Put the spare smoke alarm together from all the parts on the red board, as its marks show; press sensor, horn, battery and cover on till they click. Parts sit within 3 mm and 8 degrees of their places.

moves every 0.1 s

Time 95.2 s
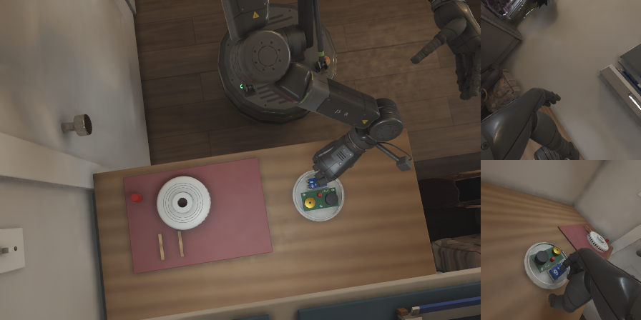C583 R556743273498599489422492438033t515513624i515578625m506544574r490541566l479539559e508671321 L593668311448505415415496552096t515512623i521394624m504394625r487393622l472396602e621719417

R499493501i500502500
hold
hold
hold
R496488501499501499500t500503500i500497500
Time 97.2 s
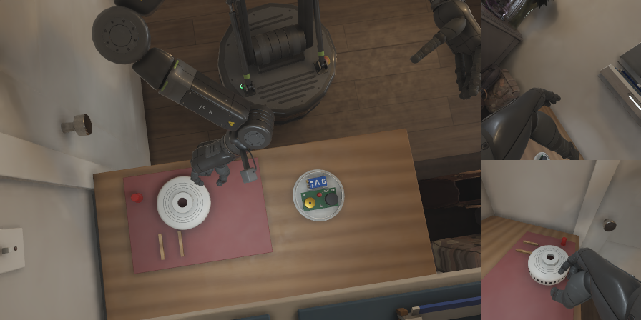C583 R478733267497589455400498501017t515524624i515569626m506544574r490540566l479539560e447663327 L593668311448505415415496552096t515512623i521394624m504394625r487393622l472396602e621719417

R444500497491514500500e475496516
R445500497491514500500e478501517
R446500497491514500500e479509520
R447500497492514501500e482515521
R448502496492513502500e487519520
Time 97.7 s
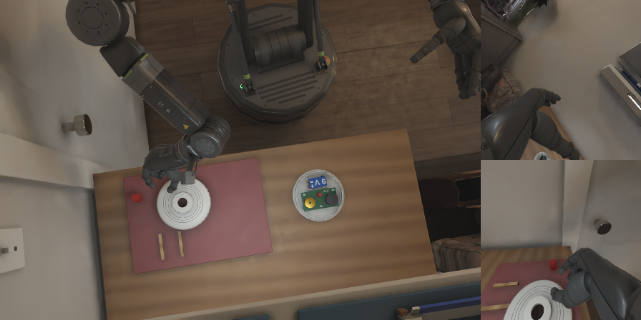C583 R451733264486582444403500524018t515524624i515569626m506544574r490540566l479539560e435665337 L593668311448505415415496552096t515512623i521394624m504394625r487393622l472396602e621719417

R452504495493512502500e492518516
R463508495494509501500e497515510
R477510495496506501500e502512504
R490507497e503507501
hold
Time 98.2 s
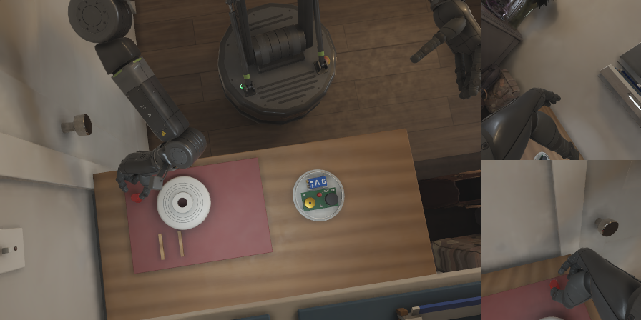C583 R434737261476577441407500538018t515524624i515569626m506544574r490540566l479539560e434672342 L593667312448505415415496552096t515512623i521394624m504394625r487393622l472396602e621719417

hold
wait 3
R502498500
hold
R502498500
hold
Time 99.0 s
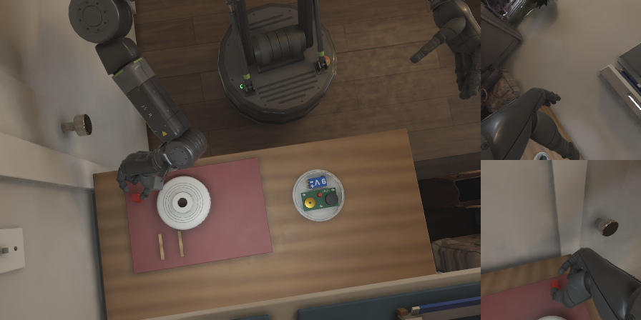C583 R434737261476577440407500538018t515524624i515569626m506544574r490540566l479539560e434672342 L593667312448505415415496552096t515512623i521394624m504394625r487393622l472396602e621719417

hold
R500503499
R499507497500501500500
R499509497e507511500
R499508497e506512501
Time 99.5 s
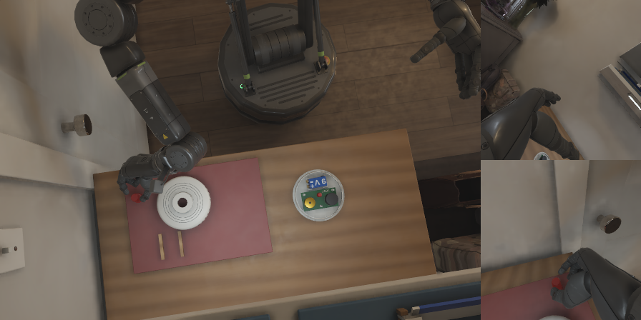C583 R433740260475577441408500539018t515524624i515569626m506544574r490540566l479539560e436674342 L593667311448505415415496552096t515512623i521394624m504394625r487393622l472396602e621719417

R499509497e506511501
R499508497e506509500
hold
R501500500
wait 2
R500500501t500505500i500493500
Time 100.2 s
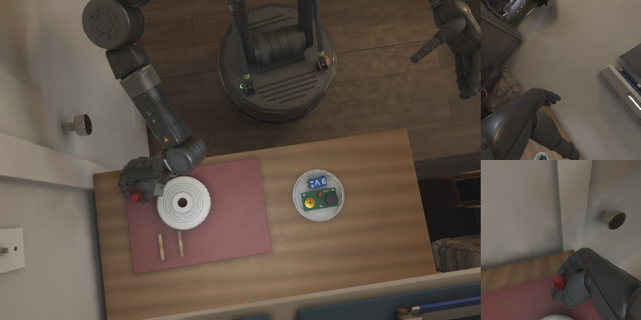C583 R433743258475577441408500539018t515524624i515569626m506544574r490540566l479539560e438678342 L593667312448505415415496552096t515512623i521394624m504394625r487393622l472396602e621719417

hold
Rt500505500i501493500e501505501
R501499500t500504500i501493500
Rt500504500i501493500
Rt500502499i500495498
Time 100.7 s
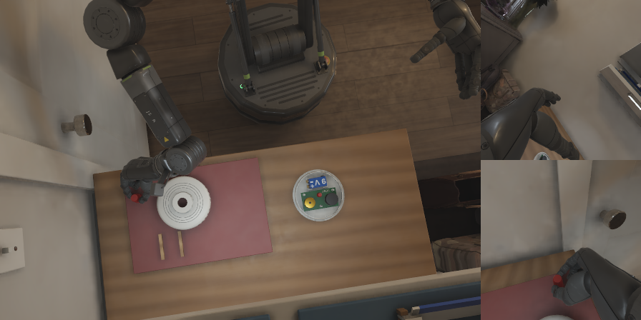C583 R433743258475577441408500539009t515529625i516561627m506544574r490540566l479539560e438679342 L593667312448505415415496552096t515512623i521394624m504394625r487393622l472396602e621719417

Rt500508497i501491496m500500498r500501498l500500498
R501497500t501514496i502487495m500500497r500500497l501500497
R501488501t501516495i502487495
R503478501m500500497r500500497l501501497
R512470501500497501500m500500497r500500497
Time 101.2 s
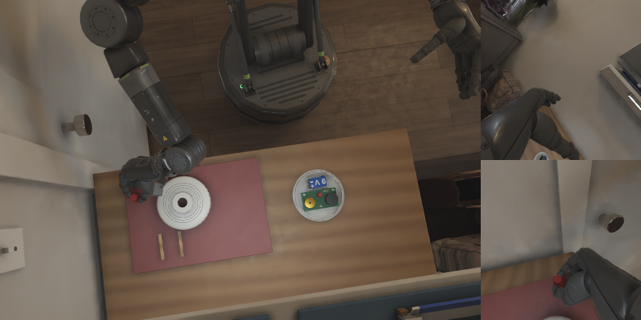C583 R433739259475577441408500539007t515530624i516560625m507544571r490540563l479539557e437678343 L593667311448505415415496552096t515512623i521394624m504394625r487393622l472396602e621719417

R524467501500493501500t501514496i502486495m500500497l500500498
R536473501500489500500m500500497r500500497l500500498
R545483501500487500500
R550492501500486500500m500500497r500500497l500501498
R552496501500485500500
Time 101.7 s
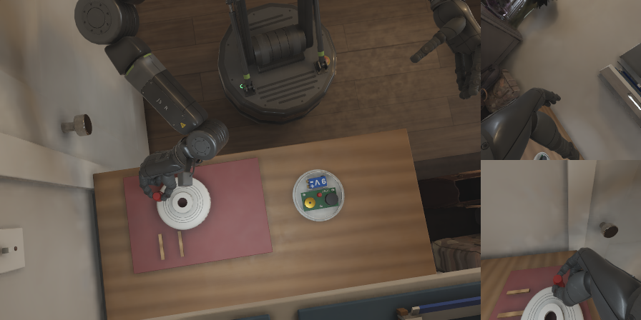C583 R450728259485577438403500523007t515530624i516560625m507544567r491540559l479540554e436676342 L593667312448505415415496552096t515512623i521394624m504394625r487393622l472396602e621719417

R552499500499485500500t502514496m500500497r499501498l500501498
R552499500499485500500
R553499501500484500500e513505492
R552499501500484500500m500501498r500501499l500501499e514504491
R552499501500485500500e516506491
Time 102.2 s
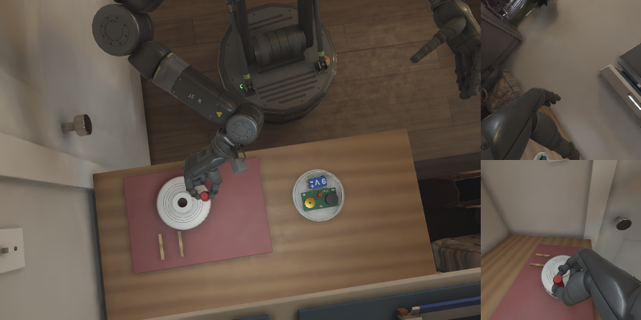C583 R478728259503577436400500495007t515530624i516560625m507544564r490541557l478541552e443680338 L593667311448505415415496552096t515512623i521394624m504394625r487393622l472396602e621719417

R552499501500485500500e518507491
R553499501500485500500r500502499e519507491
R552499500500485500500e520506491
R553499500500484499500e521505491
R551498500500485500500e521504492
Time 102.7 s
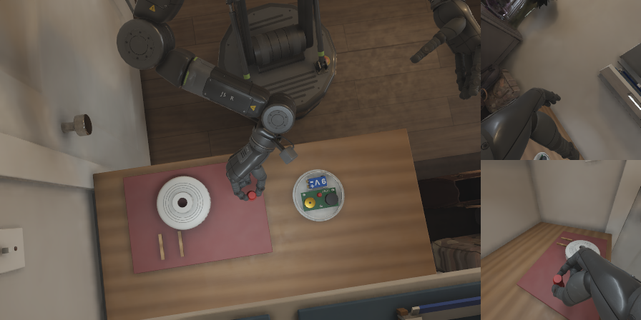C583 R508728259522577440406500465008t515530624i516560625m507545562r490543556l478542551e454683333 L593667311448505415415496552096t515512623i521394624m504394625r487393622l472396602e621719417

R552499501500485500500e523504491
R552499501500484500500e524504491
R551500500500484500500e524504492
R550501500500485499500e525503493
R548507501500486499500e525504494
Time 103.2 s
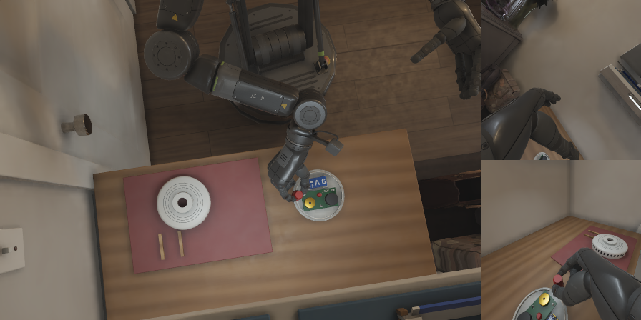C583 R536729259538577448419500441008t515530624i516560625m507545562r490543556l478542551e467685329 L593667311448505415415496552096t515512623i521394624m504394625r487393622l472396602e621719417

R543512500499488500500e524505496
R530516500500491500500
R517517501500495500500
R505511501
hold
